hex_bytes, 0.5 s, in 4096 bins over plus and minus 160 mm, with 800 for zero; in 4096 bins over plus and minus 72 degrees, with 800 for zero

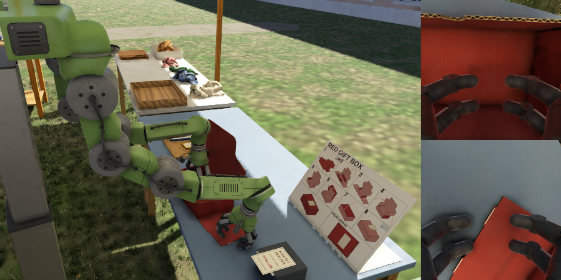R 104 839 900, -29 95 13, -86 -32 39, 45, tips 18 -31 131, 18 31 131, -18 31 131, -18 -31 131. L -29 782 1189, 0 100 2, -51 -2 86, 31, tips 18 24 133, 18 -23 130, -18 -23 131, -18 24 130. Base. Camera 848, 1 45 90, 100 -3 0

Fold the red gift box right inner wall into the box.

7AD90A6D59378067FCA5280080080080080080080080080080080F8018117BCB49800800800C40800800800800800800800800800800800800800800800
